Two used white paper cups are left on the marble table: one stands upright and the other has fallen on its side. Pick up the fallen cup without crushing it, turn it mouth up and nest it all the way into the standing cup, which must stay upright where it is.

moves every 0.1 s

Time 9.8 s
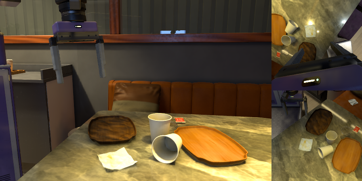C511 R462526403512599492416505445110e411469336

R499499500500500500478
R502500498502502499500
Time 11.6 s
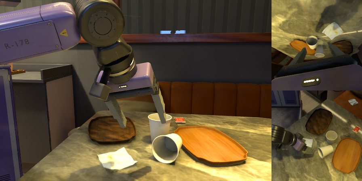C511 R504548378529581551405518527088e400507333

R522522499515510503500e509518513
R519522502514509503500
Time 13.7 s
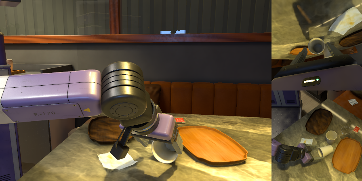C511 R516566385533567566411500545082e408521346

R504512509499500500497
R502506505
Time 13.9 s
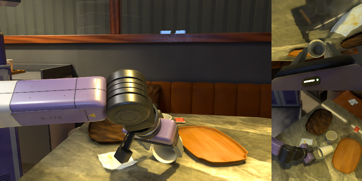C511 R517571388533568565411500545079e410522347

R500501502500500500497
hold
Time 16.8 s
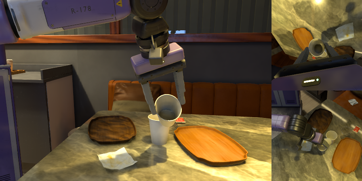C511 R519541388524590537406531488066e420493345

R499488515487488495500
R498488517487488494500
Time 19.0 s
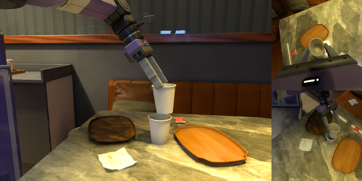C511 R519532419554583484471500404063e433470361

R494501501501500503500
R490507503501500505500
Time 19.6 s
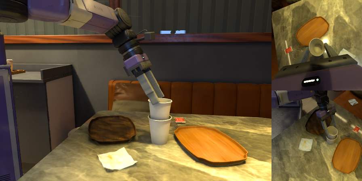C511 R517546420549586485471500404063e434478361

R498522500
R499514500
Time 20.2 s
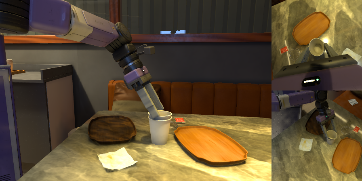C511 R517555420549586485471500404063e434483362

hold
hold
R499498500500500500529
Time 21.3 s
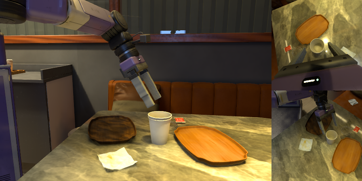C511 R514546421549586485471500404092e433476360

R485458504e496472497
R488465503
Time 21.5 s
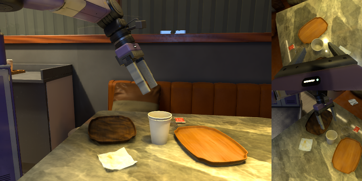C511 R510536422549586485471500404092e432470359

R490472503
R493481502
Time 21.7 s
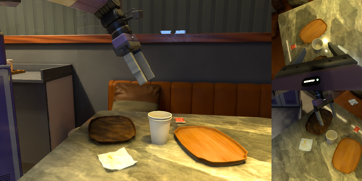C511 R508528423549586485471500404092e432466359

R496489501
R498494501
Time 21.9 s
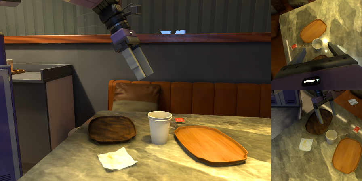C511 R507526423549586485471500404092e431465359

hold
hold
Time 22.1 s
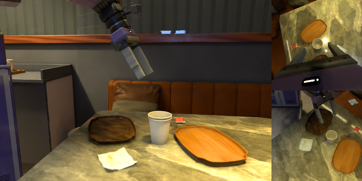C511 R507525423549586485471500404092e431465359

hold
hold
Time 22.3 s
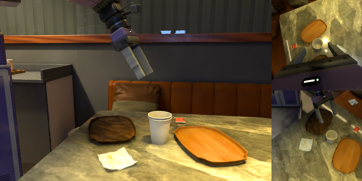C511 R507525423549586485471500404092e431465359

hold
hold
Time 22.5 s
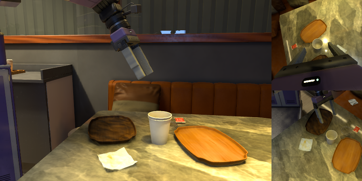C511 R507525423549586485471500404092e431465359

hold
hold
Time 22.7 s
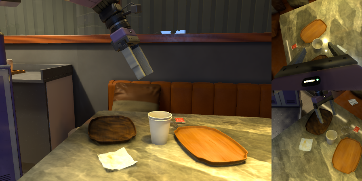C511 R507525423549586485471500404092e431465359

done
